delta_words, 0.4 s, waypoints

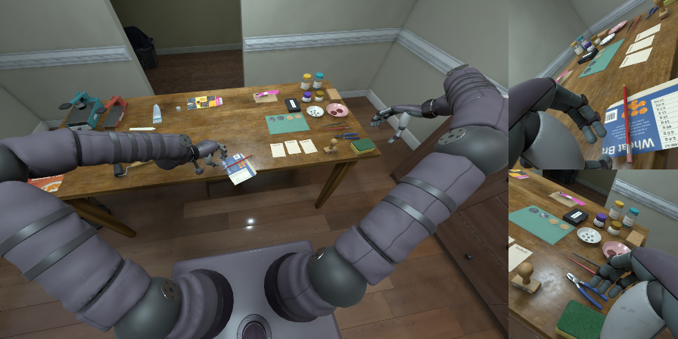R 534 542 575, -29 95 -9, -30 0 95, 89, tips 15 -10 139, 21 94 141, 4 93 141, -13 95 136, -27 97 121. L -154 647 505, 22 95 21, -59 30 -75, 21, tips 15 -24 139, 24 -59 140, 6 -60 140, -9 -32 70, -22 -32 62. Camera 1451, 0 82 58, 100 0 0

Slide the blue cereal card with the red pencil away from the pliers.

R right 0 open 1t500500500i500499500m500500500r500500500l500500500 L left 3 down 1 away 2 tipaway 1 cw 1 tipleft 2 close 1t500500500i500500500m500500500r500501499l500500499
